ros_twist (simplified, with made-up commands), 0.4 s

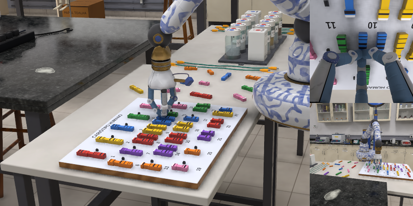R 473 235 893, 1 0 -100, 50 87 0, 0, tips 0 -5 142, 5 4 143, -5 4 143. Base. Camera -128 1631 1506, 38 -85 -35, -92 -39 -5

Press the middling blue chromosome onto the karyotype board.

twist: {linear: {x: 0.000, y: 0.001, z: 0.086}, angular: {x: 0.00, y: 0.00, z: 0.00}}
gripper: {position: 0.039}
thumb: {thumb_x: 0.000, thumb_y: -0.098, thumb_z: 0.036}
index: {index_x: 0.105, index_y: 0.062, index_z: 0.057}
middle: {middle_x: -0.107, middle_y: 0.064, middle_z: 0.058}
cmd_vel: {linear: {x: 0.000, y: 0.000}, angular: {z: 0.000}}
